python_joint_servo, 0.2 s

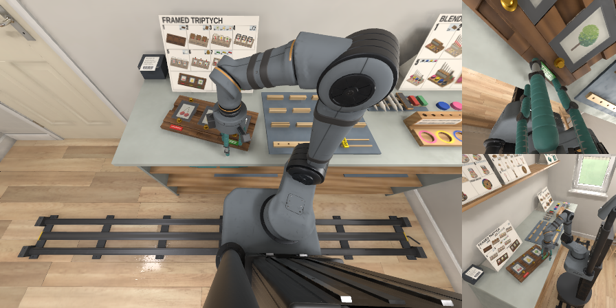R joints 23 -86 4 116 -20 72 -31, 326 181 33, 0 -1 -100, 97 -26 0, 65. Torso joints 550. Base. Camera 4 170 564, 47 1 -89, 3 -100 0
arm.servo_j([0.398, -1.506, 0.063, 2.021, -0.351, 1.256, -0.547])
arm.gripper.move(0.065)
torso.move(0.550)
base.move(0.000, 0.000, 0.000)

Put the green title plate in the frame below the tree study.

arm.servo_j([0.399, -1.507, 0.062, 2.023, -0.347, 1.251, -0.550])
arm.gripper.move(0.060)
